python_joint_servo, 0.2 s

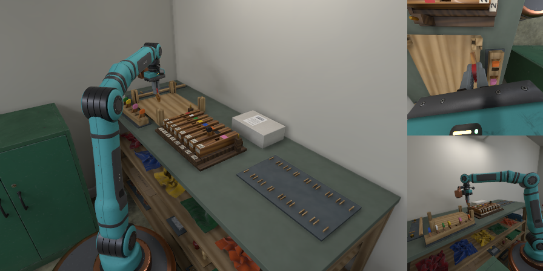R joints -48 7 82 0 91 -59, 501 498 1058, 0 0 -100, -95 -30 0, 8. Base. Camera -12 -847 1610, 45 73 -51, 85 -53 -1
arm.servo_j([-0.846, 0.116, 1.429, 0.003, 1.592, -1.026])
arm.gripper.move(0.008)
base.move(0.000, 0.000, 0.000)

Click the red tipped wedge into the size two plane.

arm.servo_j([-0.785, 0.093, 1.460, -0.003, 1.581, -1.463])
arm.gripper.move(0.000)
